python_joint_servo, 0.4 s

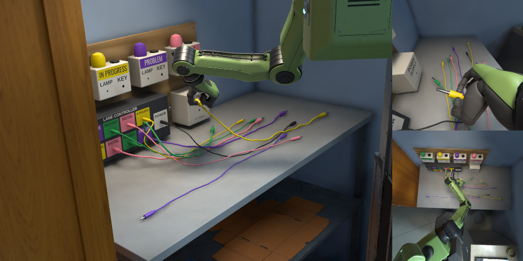R joints 7 36 92 -113 155, 398 -506 971, 33 -35 -88, -88 -44 -16, 2, tips 17 35 106, 20 58 108, 6 44 63, -10 43 56. Torso joints 858. Base. Camera 264 970 1455, 9 -93 -36, -100 -8 -6
arm.servo_j([0.130, 0.623, 1.604, -1.977, 2.713])
arm.gripper.move(0.002)
arm.move_thumb(0.017, 0.035, 0.106)
arm.move_index(0.020, 0.058, 0.108)
arm.move_middle(0.006, 0.044, 0.063)
arm.move_ring(-0.010, 0.043, 0.056)
torso.move(0.858)
base.move(0.000, 0.000, 0.000)

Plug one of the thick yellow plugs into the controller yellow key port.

arm.servo_j([0.159, 0.609, 1.598, -1.979, 2.714])
arm.gripper.move(0.000)
arm.move_thumb(0.020, 0.049, 0.097)
arm.move_index(0.021, 0.042, 0.098)
arm.move_middle(0.006, 0.044, 0.064)
arm.move_ring(-0.010, 0.042, 0.056)
